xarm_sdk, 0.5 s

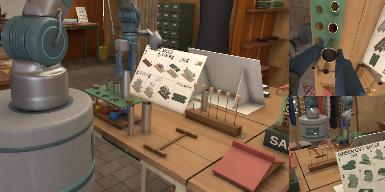R 393 358 207, 0 -5 -100, 97 25 -2, 39. Base. Camera 60 -791 522, 31 89 -33, 95 -32 3
arm.set_servo_cartesian([392.9, 357.8, 206.7, -179.0, 2.7, 104.6])
arm.set_gripper_position(368)
base.move(0.0, 0.0, 0.0)

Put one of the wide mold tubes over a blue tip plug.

arm.set_servo_cartesian([392.5, 357.2, 178.0, -179.0, 2.7, 104.6])
arm.set_gripper_position(0)
base.move(0.0, 0.1, 0.0)
